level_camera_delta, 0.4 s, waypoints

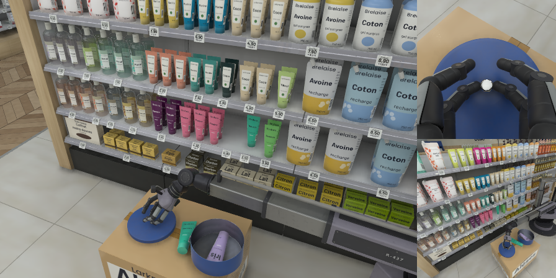R -245 1007 957, -69 71 -18, -25 0 97, 29, tips 18 -23 147, 18 22 146, -18 16 145, -18 -16 145. Camera 1353, 0 55 84, 100 0 0

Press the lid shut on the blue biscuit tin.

R500460500500500499501t500500499i500500500m500487495r500513495
